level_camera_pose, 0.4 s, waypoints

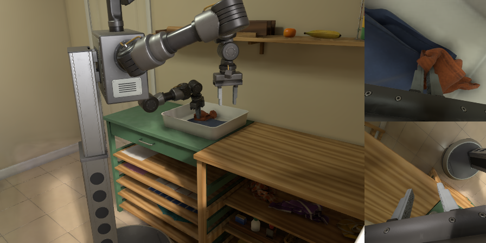R 173 372 1259, 0 100 0, -99 0 -12, 48. L 84 661 1933, 10 98 18, 49 -20 85, 8. Base. Camera 704, -1 34 94, 100 4 0
R543593565500600500401500488048 L521665733510598518549480585008 B500500500

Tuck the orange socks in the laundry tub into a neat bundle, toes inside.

L521663733511598518549479585008
